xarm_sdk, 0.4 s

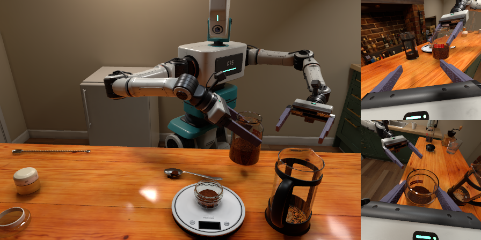R 508 -332 137, 55 60 -58, 73 -68 -1, 95. L 584 -163 109, 17 -95 -26, -99 -17 0, 128. Camera 900 -990 524, -67 61 -42, 67 74 0
right.set_servo_cartesian([508.3, -332.2, 137.0, -179.4, -54.3, 46.5])
right.set_gripper_position(633)
left.set_servo_cartesian([583.7, -162.6, 109.3, -179.7, -74.8, -80.4])
left.set_gripper_position(850)

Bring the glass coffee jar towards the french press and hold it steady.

right.set_servo_cartesian([573.2, -259.7, 139.0, -179.8, -55.0, 52.3])
right.set_gripper_position(566)
left.set_servo_cartesian([584.6, -172.4, 107.5, -179.7, -74.8, -80.5])
